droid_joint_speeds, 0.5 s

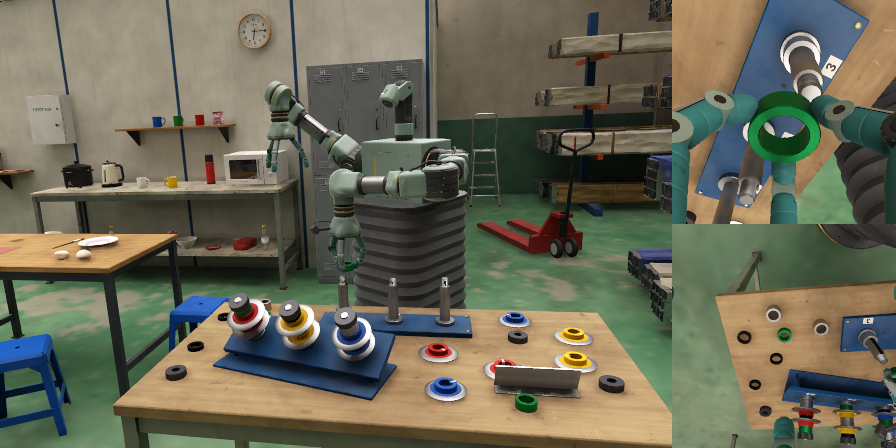R joints -28 133 56 112 -85 111 107, 373 -258 462, 0 0 -100, 0 100 0, 142, tips 0 -82 147, 71 41 147, -71 41 147. L joints 91 32 -93 109 -124 105 -47, 466 121 196, 1 0 -100, 0 -100 0, 39, tips 0 27 146, 24 -13 146, -24 -14 146. Torso joints 440. Base. Camera 1517 1171 647, -68 -70 -21, -71 70 -5

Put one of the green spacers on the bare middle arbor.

[0.00, 0.00, 0.00, -0.01, 0.00, 0.00, 0.00, 0.00, 0.000, 0.000, 0.000, 0.000, 0.000, 0.000, 0.000, 0.000, 0.000, -0.01, 0.54, -0.04, 0.55, -0.04, -0.02, 0.03, 0.83, 0.000, 0.000, 0.000, 0.000, 0.000, 0.000, 0.000, 0.000, 0.000, 0.000, 0.000, 0.000, 0.000]
